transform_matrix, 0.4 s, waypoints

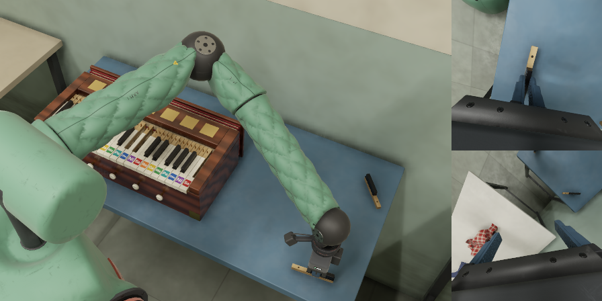R 810 -463 437, 0 0 -100, 35 94 0, 110. L 594 -240 40, 0 0 -100, 91 42 0, 9. Camera -18 -520 1243, 46 46 -76, 72 -69 1
right matrix: -0.937 0.348 -0.004 0.810 0.348 0.937 0.004 -0.463 0.005 0.002 -1.000 0.437; gripper: 0.110
left matrix: -0.418 0.908 -0.004 0.594 0.908 0.418 0.002 -0.240 0.003 -0.002 -1.000 0.040; gripper: 0.009

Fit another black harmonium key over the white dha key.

right matrix: -0.937 0.348 -0.004 0.809 0.348 0.937 0.004 -0.463 0.005 0.003 -1.000 0.437
left matrix: -0.340 0.940 -0.002 0.589 0.940 0.340 0.002 -0.207 0.003 -0.001 -1.000 0.120; gripper: 0.000
